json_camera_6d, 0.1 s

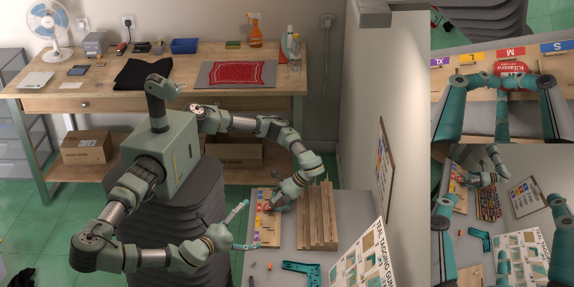R 81 254 1618, 66 -28 70, 71 -9 -70, 142, tips 0 -82 147, 71 41 147, -71 41 147. L 229 251 2045, -59 69 42, -23 -64 73, 4, tips 0 9 133, 9 -5 133, -10 -6 146. Base. Camera 1383, -8 -83 -55
{"right": {"position": [0.081, 0.254, 1.618], "rotation": [-0.261, -0.955, -0.140, 0.706, -0.090, -0.702], "gripper": 0.142, "thumb": [0.000, -0.082, 0.147], "index": [0.071, 0.041, 0.147], "middle": [-0.071, 0.041, 0.147]}, "left": {"position": [0.229, 0.251, 2.045], "rotation": [-0.778, -0.334, -0.532, -0.228, -0.639, 0.734], "gripper": 0.004, "thumb": [0.000, 0.009, 0.133], "index": [0.009, -0.005, 0.133], "middle": [-0.010, -0.006, 0.146]}, "base": [0.000, 0.000, 0.000]}

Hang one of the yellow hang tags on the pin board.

{"right": {"position": [0.081, 0.254, 1.618], "rotation": [-0.261, -0.955, -0.141, 0.706, -0.090, -0.702], "gripper": 0.142, "thumb": [0.000, -0.082, 0.147], "index": [0.071, 0.041, 0.147], "middle": [-0.071, 0.041, 0.147]}, "left": {"position": [0.225, 0.256, 2.039], "rotation": [-0.779, -0.335, -0.531, -0.227, -0.638, 0.736], "gripper": 0.004, "thumb": [0.000, 0.009, 0.133], "index": [0.009, -0.005, 0.132], "middle": [-0.009, -0.006, 0.147]}, "base": [0.000, 0.000, 0.000]}
